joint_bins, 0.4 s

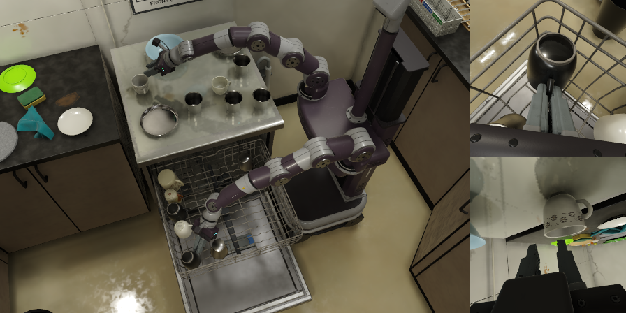R joints 16 46 -1 65 -26 20 -148, 716 -414 951, 70 -36 -61, 46 89 0, 27. L joints -2 84 18 22 -50 35 -111, 720 262 602, 49 42 -77, 54 -83 -12, 8. Torso joints 526. Base. Camera 753 857 2241, -16 -50 -85, -95 31 0

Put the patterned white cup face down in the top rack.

129 151 123 103 132 135 124 74 128 128 128 128 128 128 128 1 128 128 128 128
